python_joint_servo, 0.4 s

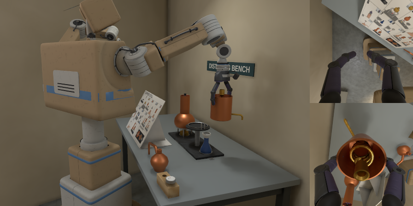R joints 126 41 -132 76 -80 28 -46, 439 -435 296, 0 -1 -100, -96 27 0, 92, tips 0 -55 146, 0 54 147. L joints 136 29 -126 98 -74 36 -118, 406 278 352, 0 0 -100, 0 -100 0, 26, tips 0 22 146, 0 -21 147. Torso joints 500. Base. Camera -644 -902 525, 76 62 -21, 63 -78 -1
right.servo_j([2.207, 0.720, -2.301, 1.331, -1.396, 0.495, -0.810])
right.gripper.move(0.092)
right.move_thumb(0.000, -0.055, 0.146)
right.move_index(0.000, 0.054, 0.147)
left.servo_j([2.381, 0.505, -2.192, 1.706, -1.297, 0.635, -2.063])
left.gripper.move(0.026)
left.move_thumb(0.000, 0.022, 0.146)
left.move_index(0.000, -0.021, 0.147)
torso.move(0.500)
base.move(0.000, 0.000, 0.000)

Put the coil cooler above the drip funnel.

right.servo_j([2.234, 0.540, -2.314, 1.279, -1.377, 0.617, -0.383])
right.gripper.move(0.077)
right.move_thumb(0.000, -0.028, 0.144)
right.move_index(0.000, 0.014, 0.142)
left.servo_j([2.381, 0.506, -2.191, 1.707, -1.297, 0.635, -2.063])
left.move_index(0.000, -0.020, 0.147)
base.move(0.000, 0.000, 0.001)
